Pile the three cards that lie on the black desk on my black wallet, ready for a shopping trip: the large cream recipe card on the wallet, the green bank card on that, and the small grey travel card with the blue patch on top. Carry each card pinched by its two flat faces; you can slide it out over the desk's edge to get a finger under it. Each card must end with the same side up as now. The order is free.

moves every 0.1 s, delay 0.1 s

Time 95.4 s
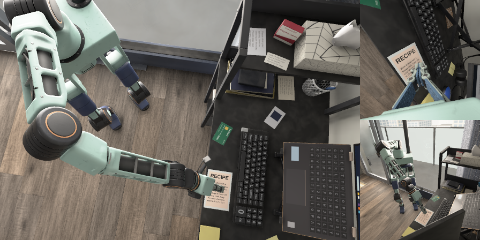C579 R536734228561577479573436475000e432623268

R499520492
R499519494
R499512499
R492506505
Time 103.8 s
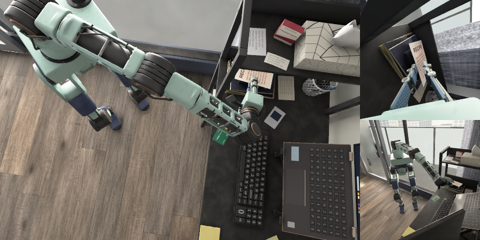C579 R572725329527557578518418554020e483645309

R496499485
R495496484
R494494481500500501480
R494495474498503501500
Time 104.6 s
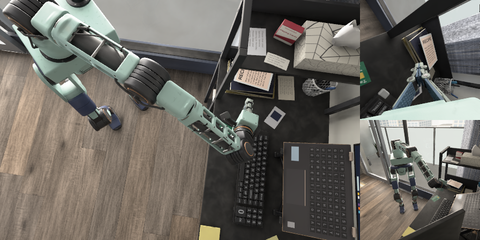C579 R565724307532564570527423558000e479640303

R471515462493510504500
R469516465493510504500
R470517465493510505500
R474514470494509504500
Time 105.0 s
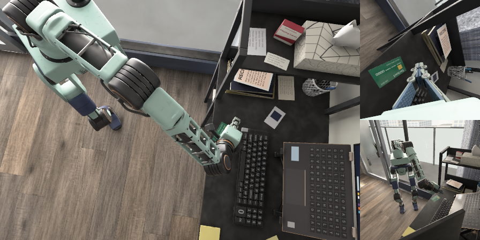C579 R552731290539572557541431560000e474628296

R481511478495506503500e495491497
R489506488497503502500e499496501
R497502497499501501500
hold
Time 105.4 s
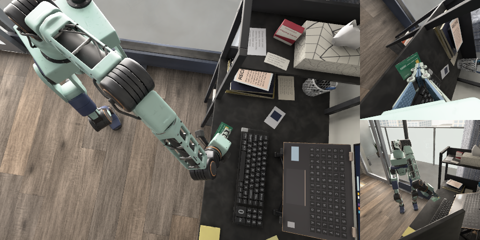C579 R544735282541577550548436560000e471623294

hold
hold
R500500500
R499505499
R498515498
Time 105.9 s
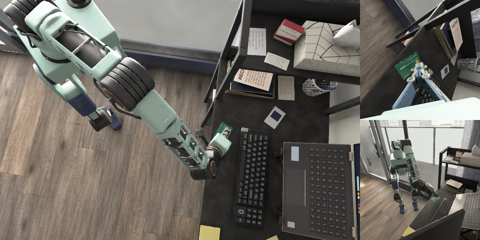C579 R545735282540577550548436560000e471623294

R499519498
R500515499
R497508502500502500500
R491506507500504500500
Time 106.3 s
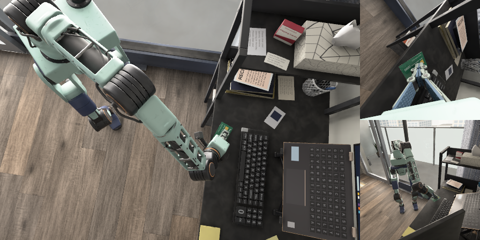C579 R544740281541576550548435560000e471628293

R486506512500506501500
R483506514500506502500
R484506513500506502500
R484506513500506502500
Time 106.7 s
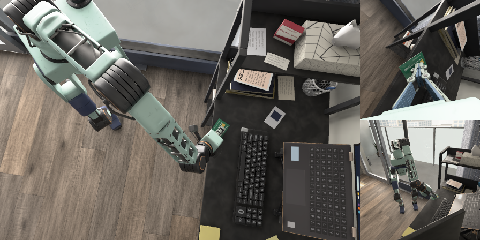C579 R540740285546576546552435555000e469621293

R487502511500504502500
R492496506500502502500
R494492499503499498500
R488491493508497492500e486510480
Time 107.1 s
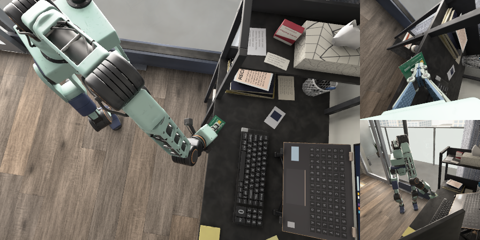C579 R536739289548576544556435552000e467614293

R481494489513496488500e478523469
R479496487516495486500e474534466
R479496486516495484500
R480498487517495484500
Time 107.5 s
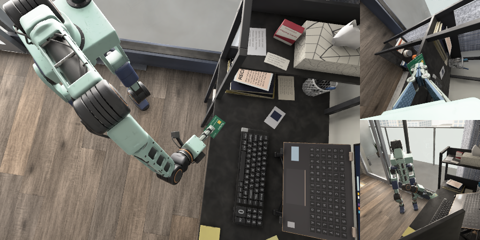C579 R527737285556556560539417541000e458623282

R483503487516495485540
R489509488514496487540
R493509491511497491540
R496505496505499496539
